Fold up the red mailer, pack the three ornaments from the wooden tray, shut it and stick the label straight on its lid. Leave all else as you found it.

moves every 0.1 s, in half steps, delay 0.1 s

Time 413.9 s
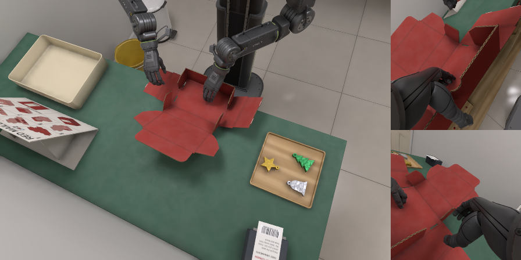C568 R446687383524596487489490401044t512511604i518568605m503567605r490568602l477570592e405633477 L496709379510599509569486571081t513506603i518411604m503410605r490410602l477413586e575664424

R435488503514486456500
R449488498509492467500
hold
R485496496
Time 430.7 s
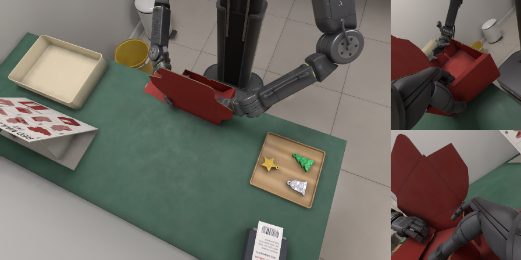C568 R462700374583517447447497415081t524477598i518555605m503608601r487606595l473596580e448661481 L505706351496600502587505451041t513481604i518428605m503427605r490429602l477437592e588640368

Rr502497502l499504496 Lt500497500
Ri497499500r502497501l499505495 L505502495t500497500
Ri497500499r501500499l499505495 L505502497501502498500t499497500
L505502497t499497500l500499500
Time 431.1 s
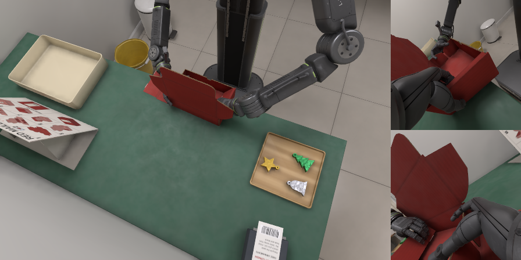C568 R462700374583517447447497415081t524477598i518553606m503608601r489606596l473597579e448661481 L505706351497600501586504450038t513477604i518427605m503427605r490429602l477435592e588640368

L505502497499502498500
Ri501502499r498498501l500497503 Lt500498500l500499500
Ri502503499r499498501 L505502497t500498500l500499500
Ri503505500 L505500497499502498500t500497500
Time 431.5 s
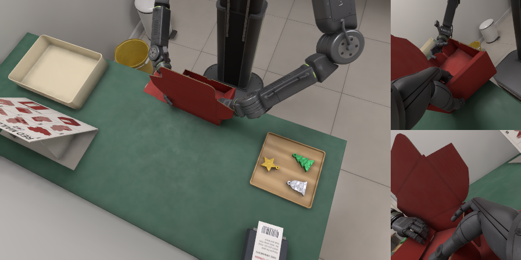C568 R462700374583517447447497415081t523477598i517553605m503608601r489607595l472598578e448661481 L506706351498600501586503449035t512474604i518427605m503427605r490429602l477434592e588640367

Ri502506501r499498501 L505500495l500499500
Ri499505502r499497502l500498501 Lt500497500i500502500l500498500
Ri496503502r498496503l500499500 L505500497t500497500
L505500497500502500500t500497500i500502500
